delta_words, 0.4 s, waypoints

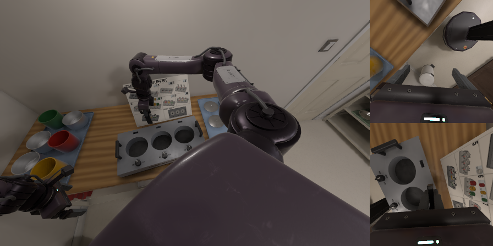R -219 544 445, -17 98 -3, -6 2 100, 11. L -413 546 28, 1 100 0, 76 0 -64, 110. Base. Head -49 55. Camera 761, 0 82 57, 100 0 0

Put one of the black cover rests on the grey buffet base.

R left 76 down 17 near 39 ccw 12 tipleft 2 close 11 L left 1 near 1 B500500500
